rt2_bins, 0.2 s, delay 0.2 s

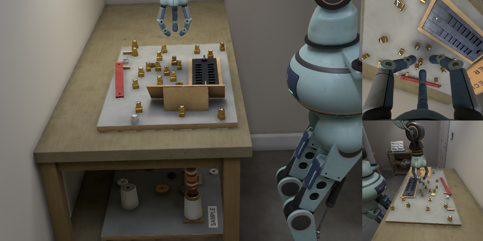R 467 -99 148, 1 0 -100, -1 100 0, 33, tips 0 -24 147, 21 12 147, -21 12 147. Base. Camera 390 1538 722, 4 -87 -49, -100 -2 -4

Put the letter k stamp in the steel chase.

0 127 131 127 128 127 61 220 128 130 128 126 126 127 130 126 127 128 128 128
